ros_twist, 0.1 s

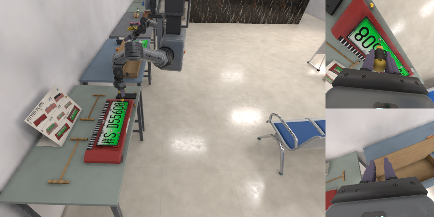R 515 -342 406, 84 -10 -53, -11 -99 0, 26. L 353 346 243, 0 0 -100, -75 66 0, 31. Base. Camera -137 1442 1100, 11 -75 -66, -99 -16 1

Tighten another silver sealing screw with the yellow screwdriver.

right_twist: {linear: {x: 0.000, y: 0.000, z: 0.000}, angular: {x: 0.00, y: 0.00, z: 0.00}}
right_gripper: {position: 0.026}
left_twist: {linear: {x: 0.003, y: -0.001, z: 0.015}, angular: {x: 0.00, y: 0.00, z: 0.00}}
left_gripper: {position: 0.022}
cmd_vel: {linear: {x: 0.000, y: 0.000}, angular: {z: 0.00}}
